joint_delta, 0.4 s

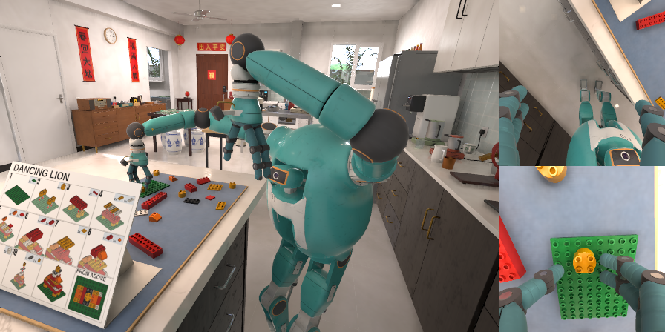R joints 89 82 -88 68 -76 81 -114, 507 -520 56, -1 -3 -100, 47 -88 2, 43, tips 0 -30 145, 12 29 146, -12 29 146. L joints 115 58 -58 92 -65 115 -22, 414 146 323, 0 0 -100, 0 -100 0, 126, tips 0 75 145, 12 -74 147, -12 -74 147. Torso joints 476. Base. Camera 734 622 502, -55 -78 -31, -82 57 4

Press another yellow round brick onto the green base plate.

R513588515697489504539502t500499500i500501500m500501501 L499500500500500499499500 B500500500
